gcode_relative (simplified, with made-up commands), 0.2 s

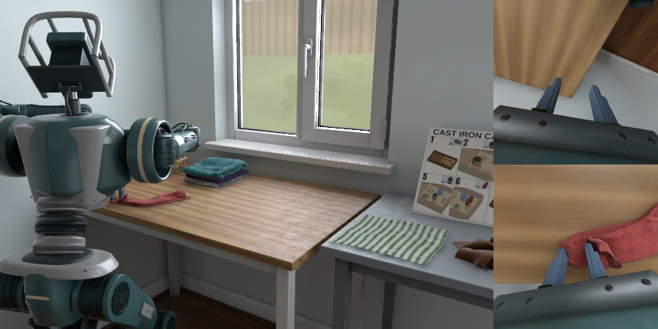R 392 83 777, 1 0 -100, -19 -98 0, 30. L 430 254 885, 8 26 -96, -96 27 -1, 47. Base. Camera -1077 -688 1291, 95 18 -24, 18 -98 -1

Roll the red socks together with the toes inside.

T1 G91 G1 X-0.3 Y-1.0 Z-1.2 A0.0 B0.0 C0.0 S25.1
